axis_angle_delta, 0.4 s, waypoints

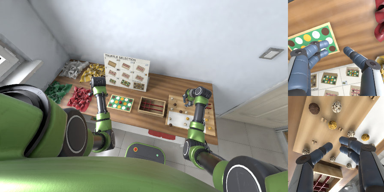R 561 -233 897, -8 -5 -100, -81 -57 10, 14, tips 0 -16 145, 12 15 147, -12 15 146. L 453 449 942, 0 0 -100, 39 92 0, 32, tips 0 25 145, 12 -24 146, -12 -24 147. Base. Camera 98 16 1709, 48 11 -87, 23 -97 0

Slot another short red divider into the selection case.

right position: 3.3 -14.7 -0.2; rotation: -0.02 0.00 -1.00 27.9; gripper: 1.4; thumb: 0.0 0.1 0.0; index: 0.0 0.0 0.0; middle: 0.0 0.0 0.0
left position: 0.0 0.0 0.0; gripper: 3.2; thumb: 0.0 0.0 0.0; index: 0.0 0.1 0.0; middle: 0.0 0.0 0.0
base: 0.0 0.0 0.0
